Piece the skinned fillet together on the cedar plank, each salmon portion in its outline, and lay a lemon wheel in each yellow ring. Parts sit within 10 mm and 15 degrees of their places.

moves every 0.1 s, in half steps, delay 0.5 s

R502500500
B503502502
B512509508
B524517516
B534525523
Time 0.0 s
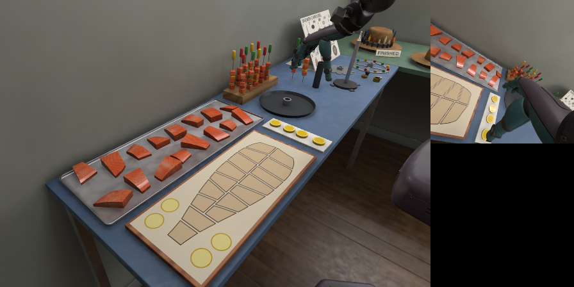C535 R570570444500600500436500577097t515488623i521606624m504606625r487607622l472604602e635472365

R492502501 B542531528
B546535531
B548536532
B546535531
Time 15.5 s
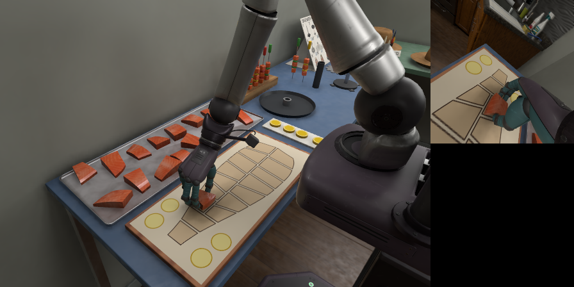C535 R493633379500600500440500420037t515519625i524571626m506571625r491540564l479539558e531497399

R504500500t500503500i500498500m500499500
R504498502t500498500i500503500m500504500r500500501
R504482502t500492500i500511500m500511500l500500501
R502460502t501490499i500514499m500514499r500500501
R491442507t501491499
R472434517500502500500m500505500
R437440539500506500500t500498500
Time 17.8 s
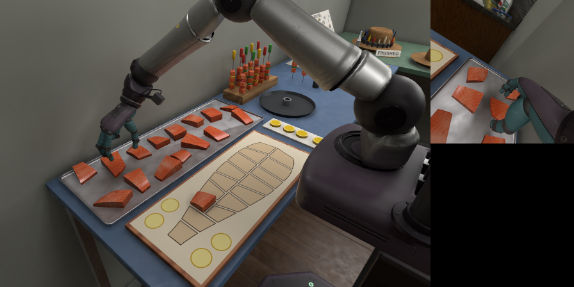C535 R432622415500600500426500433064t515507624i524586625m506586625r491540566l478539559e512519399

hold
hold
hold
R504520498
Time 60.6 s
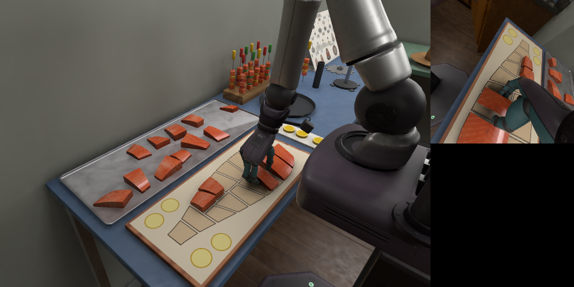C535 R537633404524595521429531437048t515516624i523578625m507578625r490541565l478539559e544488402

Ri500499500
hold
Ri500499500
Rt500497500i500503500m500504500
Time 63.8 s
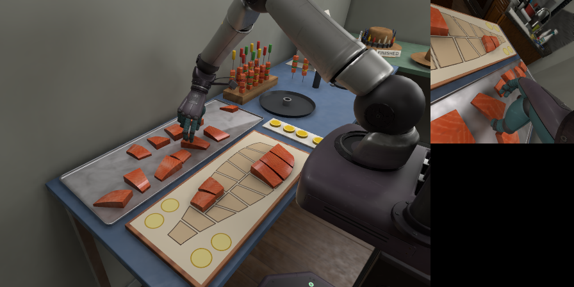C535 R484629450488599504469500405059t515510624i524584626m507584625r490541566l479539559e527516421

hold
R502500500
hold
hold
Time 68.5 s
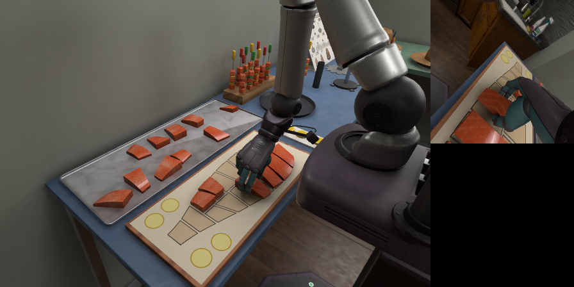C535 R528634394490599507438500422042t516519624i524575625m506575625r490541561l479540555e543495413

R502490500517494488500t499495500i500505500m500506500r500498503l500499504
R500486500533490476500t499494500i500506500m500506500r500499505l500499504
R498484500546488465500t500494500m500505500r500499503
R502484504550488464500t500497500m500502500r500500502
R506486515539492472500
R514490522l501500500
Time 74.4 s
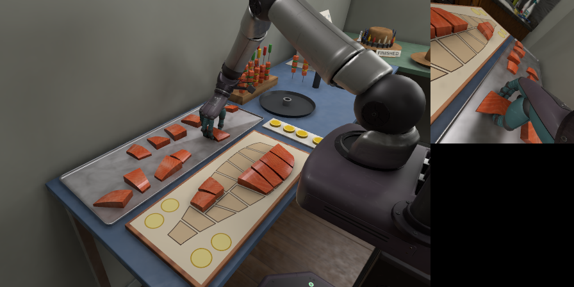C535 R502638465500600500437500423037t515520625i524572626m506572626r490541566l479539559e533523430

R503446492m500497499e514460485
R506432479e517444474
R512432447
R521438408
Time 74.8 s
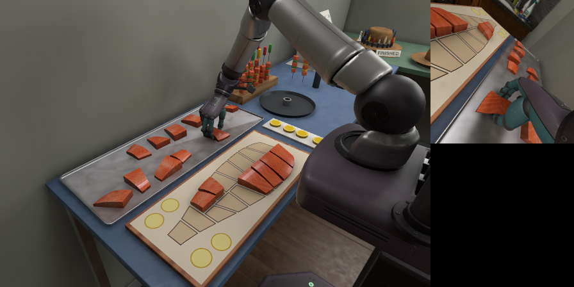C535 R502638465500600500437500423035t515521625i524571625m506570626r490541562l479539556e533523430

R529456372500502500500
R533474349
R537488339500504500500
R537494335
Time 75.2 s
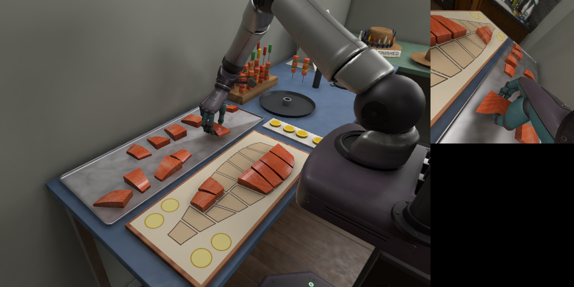C535 R502631464500600500437500423035t515521625i524570625m506570625r490541561l478540555e534517428

R537498335498504500500
R539498335
R539498335498504500500
R539498337
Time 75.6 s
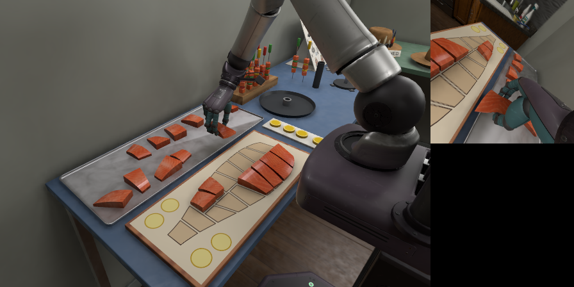C535 R506623446500600501436501423035t515521625i524570625m506570625r490541561l478540555e537503417

R535502349500504500500
R531510369
R526516400
R518522434
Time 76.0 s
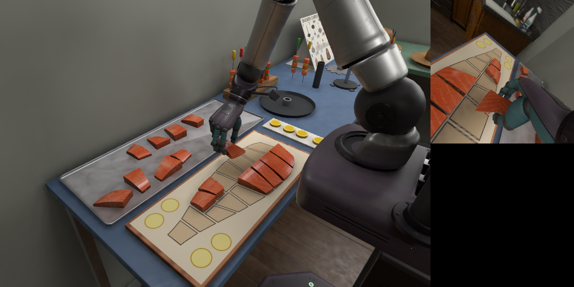C535 R512623419500600500435500424035t515521625i524570625m506570625r490541561l478540555e541492405

R512520465
hold
R505504494
hold
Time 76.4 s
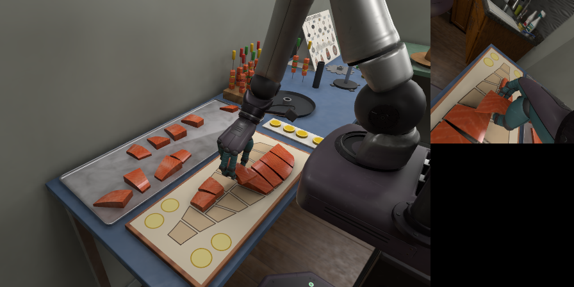C535 R518623393500600501433500426035t515521625i524570625m506570625r490541561l478540555e544486397

hold
hold
R500506500500506500500e498506514
R500516502500512500500e492514521
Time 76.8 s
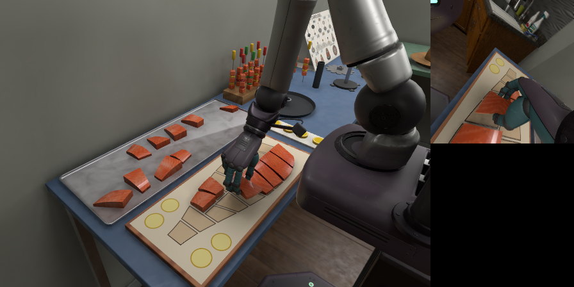C535 R520626385500600500433500426035t515521625i524570625m506570625r490541561l478540555e542488398

R500528502500512500500
R502536502
R502536500
R502532500
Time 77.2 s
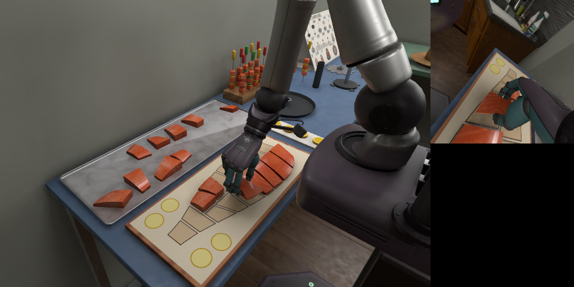C535 R520627384500600500433500426035t515521625i524570625m506570625r490541561l478540555e542488398

R502520498
R502510498
hold
hold
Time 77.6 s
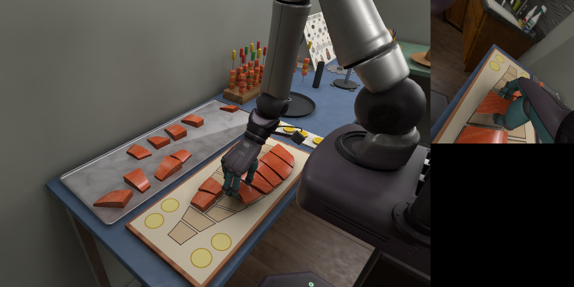C535 R519631385500600500429500430035t515521625i524570625m506570625r490541561l478540555e539491402

hold
R504498500t500504499i500499500m500498499
R504496500502500498500t500500499i500503501m500503500r500500502l500500501
R504492498511500489500t500495500i500507500m500508500r500498503l501499503
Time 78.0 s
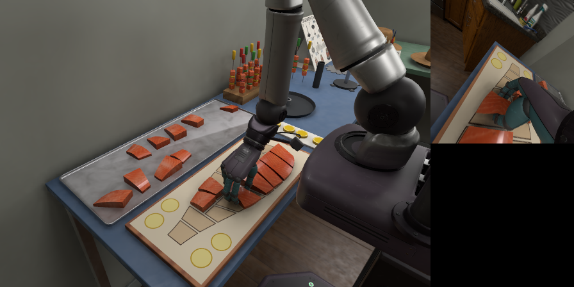C535 R519635384500600500429500430035t515521625i524570625m506570625r490541561l478540555e536495405

R505490494523500478500t500494500i500508500m500509500r500498504l501499504
R505488493532500467500t500494500i500506499r500499503
R507486495537500462500t500497500i500503500
R508486503534502466500r500501501
R509488513529502473500
R512492519518502484500
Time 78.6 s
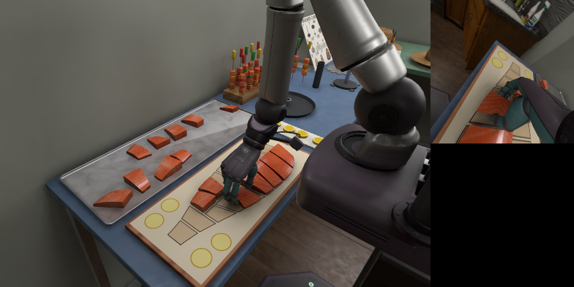C535 R520634385503600504429505430043t515518624i524575626m506575625r490540563l479539557e536495403

R512496519509500491500
R511498513
hold
hold
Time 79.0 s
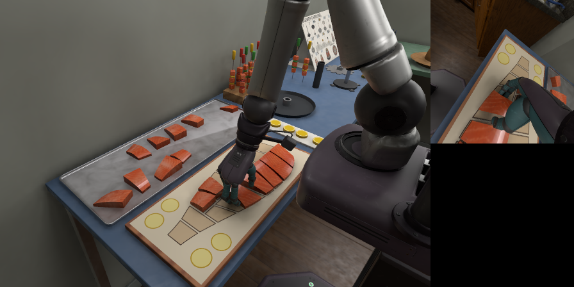C535 R522632385523595522433532434052t515514624i524580625m506580625r490540566l479539559e537488390

hold
hold
hold
R504500500
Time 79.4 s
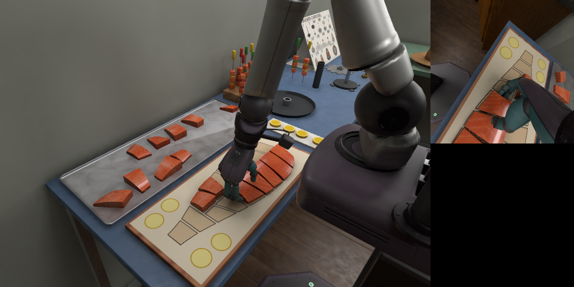C535 R523632388529592528434540436052t515514624i524580626m506580625r490540566l479539560e537487384

hold
hold
R504498500
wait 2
R502480500t500497500i500502500m500502500
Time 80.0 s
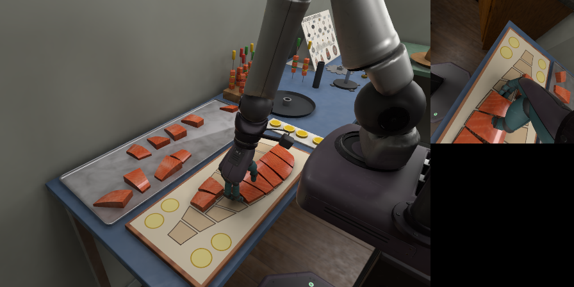C535 R523632388529592528435540436052t515514624i524580626m506580625r490540566l479539560e537487384

R496460498
R482446500500500502500t500498500
R461446506495500506500
R424458515491500509500
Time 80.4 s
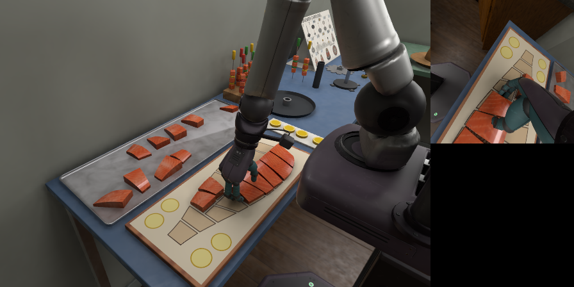C535 R523632388529592528434540436052t515514624i524580626m506580625r490540566l479539560e537487385

R391470524486500513500
R366484529486500515500
R354492530484498516500
R349496531484498518500
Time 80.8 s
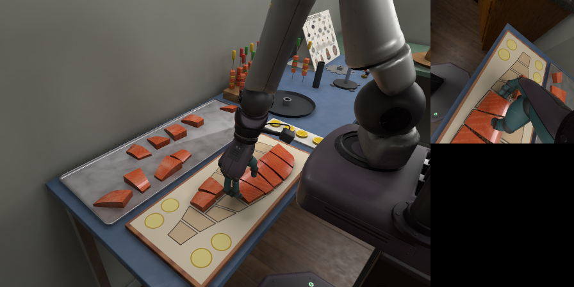C535 R522627388528592528434540436056t515511624i524582626m506582625r490540566l479539560e541483379

R347496531482498518500e439548541
R347496531482498518500e440554546
R349498531482498518500
R351504531484500518500
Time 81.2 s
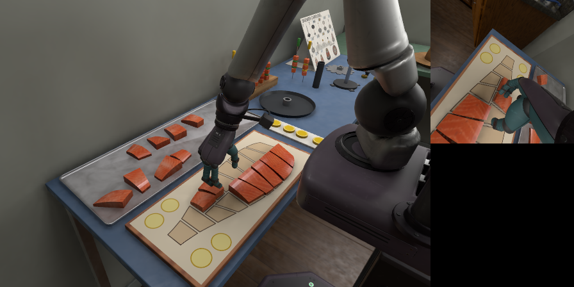C535 R506621390523595522432532434056t515511624i524582625m506582625r490540566l479539560e540484377

R358512528484500518500
R378524524486500517500
R401532519488500515500
R436536513
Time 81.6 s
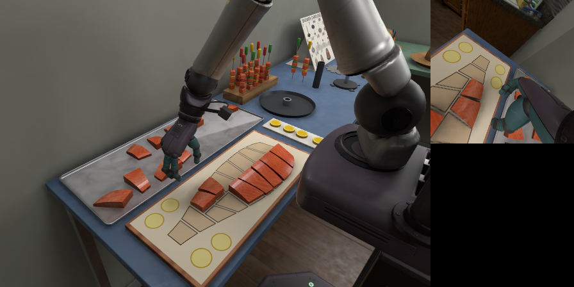C535 R480621395514598513431519430056t515511624i524582625m506582625r490540566l479539560e530492382

R465532508495500507500
R485520504
hold
hold
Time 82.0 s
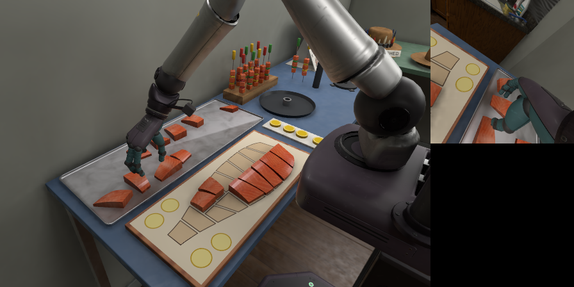C535 R456623399505600504430506429056t515511624i524582625m506582625r490540566l479539560e519503389

hold
hold
R504520500
R504540500
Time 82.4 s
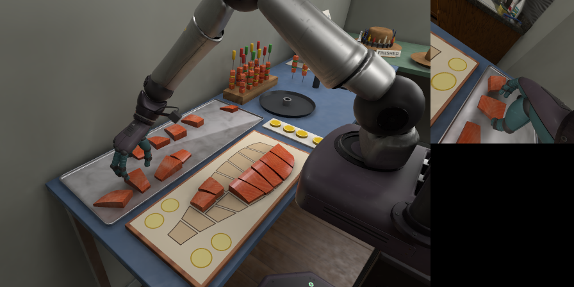C535 R447628401500600500430500429056t515511624i524582625m506582625r490540566l479539560e514511393

R502552500
R502546500
R502530500
hold
hold
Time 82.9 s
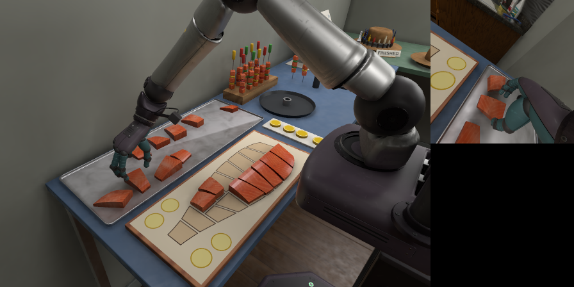C535 R446629401500600500430500429056t515511624i524582625m506582625r490540566l479539560e514512393

hold
hold
Rt500512500i500488500m500488500
Rt500505500i499498500m500498500r500500499
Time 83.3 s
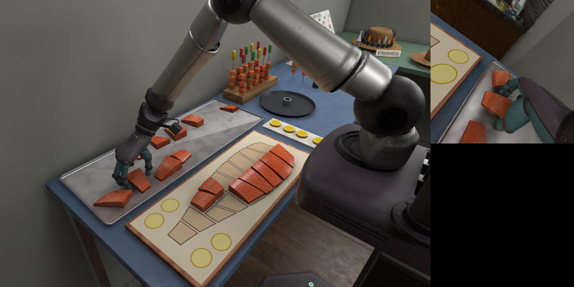C535 R446637401500600500430500429056t515511624i524582625m506582625r490540566l479539560e511517395

Rt500504500i500497500m500497500r499500500
Rt500504500i500495500m500494500
Ri500494500m500494500r500500501
Rt500505500i500495500m500494500
Rt500506499m500496499
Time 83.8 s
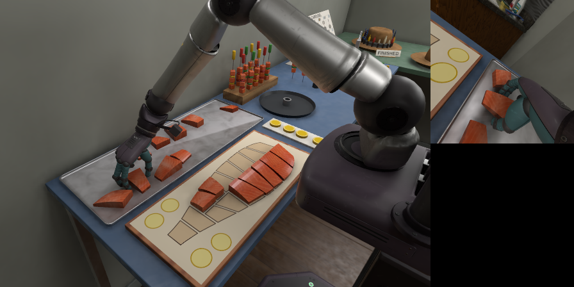C535 R446638401500600500430500429051t515514625i524579626m506580626r490540566l479539560e511518395

Ri499496499r500500499l500500499
Rt501506499i499496499m500496499r500500497l500500498
Rm500496499l500500497
Rr500500497
